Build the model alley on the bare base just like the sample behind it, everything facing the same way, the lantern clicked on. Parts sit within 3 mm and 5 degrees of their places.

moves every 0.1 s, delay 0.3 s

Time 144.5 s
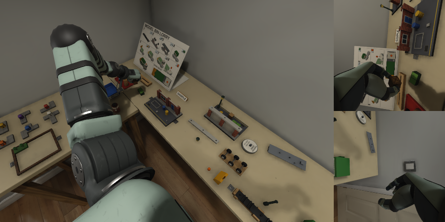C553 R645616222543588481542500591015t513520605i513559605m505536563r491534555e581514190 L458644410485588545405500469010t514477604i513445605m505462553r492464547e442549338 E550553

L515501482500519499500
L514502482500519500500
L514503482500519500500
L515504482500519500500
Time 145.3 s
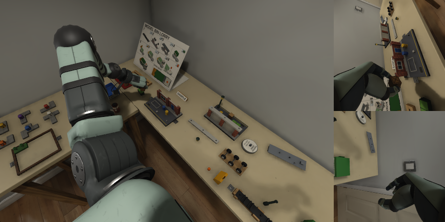C553 R645616222543588481542500591015t513520605i513559605m505536563r491534555e581514190 L470646396511588546402500522010t514477604i513445605m505462553r492463547e443552340 E550553

L514510482499519499500e501512503
L515512483500519499500e502514504
L515514483500519500500e505514505
L515518483500519500500
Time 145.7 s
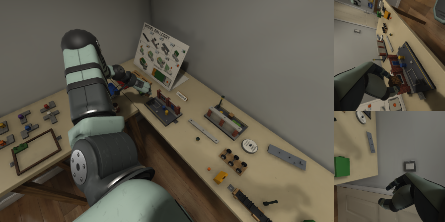C553 R645616222543588481542500591015t513520605i513559605m505536563r491534555e581514190 L477650389523588541412501548010t514477604i513445605m505462553r492463547e444556341 E550553

L514523483500518500500
L512529485500515500500
L509531489500511500500
L504525493500506500500
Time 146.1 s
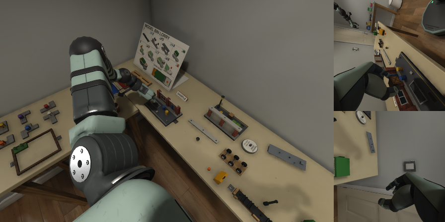C553 R645616222543588481542500591015t513520605i513559605m505536563r491534555e581514190 L483658383534588534428501569010t514477604i513445605m505462553r492463547e447563344 E550553

L501516497
L500507498
L500502498500500500500
L501500498
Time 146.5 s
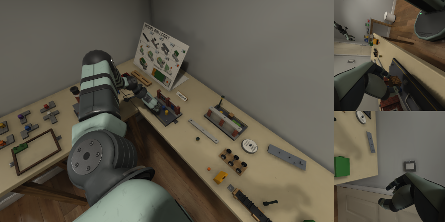C553 R645616222543588481542500591015t513520605i513559605m505536563r491534555e581514189 L486669380537588530436501577010t514477604i513445605m505462553r492463547e449573345 E550553

hold
L500499499
hold
hold
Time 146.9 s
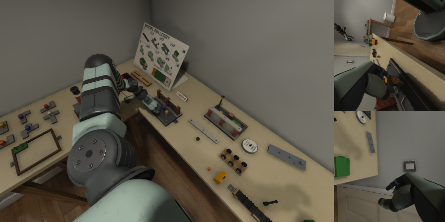C553 R645616222543588481542500591015t513520605i513559605m505536563r491534555e581514190 L486670380537588530436501577010t514477604i513445605m505462553r492463547e449574345 E550553

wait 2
L500500500501500499500
L499500502
L499500502501500499500
L500500500
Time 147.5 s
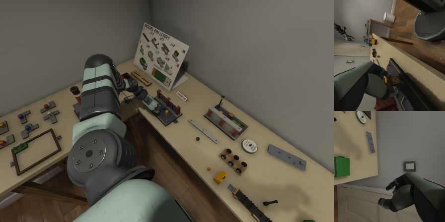C553 R645616222543588481542500591015t513520605i513559605m505536563r491534555e581514190 L486670380537588530436501576010t514477604i513445605m505462553r492463547e448574345 E550553

hold
L500500498
hold
hold
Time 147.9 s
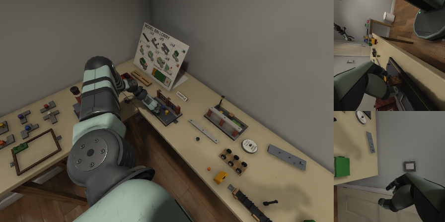C553 R645616222543588481542500591015t513520605i513559605m505536563r491534555e581514190 L486670381538587531436501577010t514477604i513445605m505462553r492463547e448576345 E550553

hold
L500499499
L501499499500501500500
L501500499
L501501498
L500502498
L500503498
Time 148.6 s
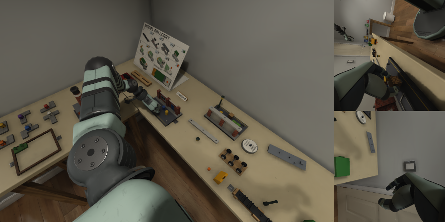C553 R645616222543588481542500591015t513520605i513559605m505536563r491534555e581514190 L486671381538587531436501577010t514477604i513445605m505462553r492463547e448576345 E550553

L499504498
L500498499
L500497499
hold
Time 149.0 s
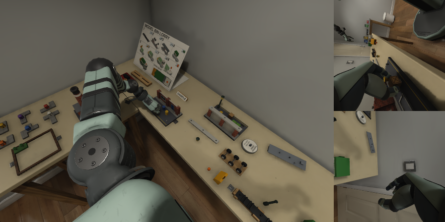C553 R645616222543588481542500591015t513520605i513559605m505536563r491534555e581514190 L486672381538587531436501577010t513476604i513445605m505462553r492463547e448578345 E550553

hold
hold
hold
L499497498
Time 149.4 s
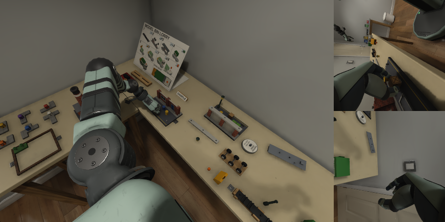C553 R645616222543588481542500591015t513520605i513559605m505536563r491534555e581514190 L486671381538587530436501577010t514477604i513445605m505462553r492463547e448577345 E550553

L500496498
L500497498501500498500
L499498498501500496500
hold
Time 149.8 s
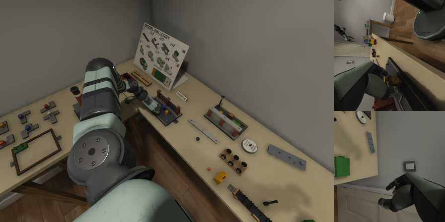C553 R645616222543588481542500591015t513520605i513559605m505536563r491534555e581514190 L486671381538587531436501577010t514477604i513445605m505462553r492463547e448576345 E550553

hold
hold
hold
hold
